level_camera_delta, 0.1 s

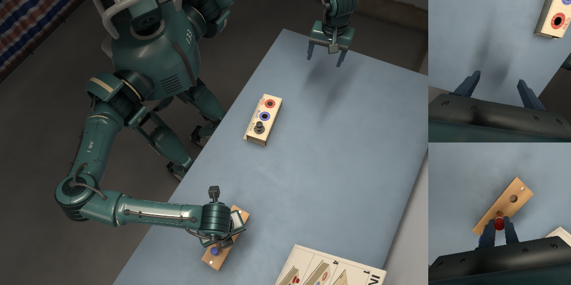R -75 833 122, 0 100 0, 93 0 37, 19. L 255 765 642, 0 100 -1, -91 0 42, 81. Base. Camera 907, -11 89 43, 99 12 0

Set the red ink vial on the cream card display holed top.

R500494500500500500492 L500500500 B500500500
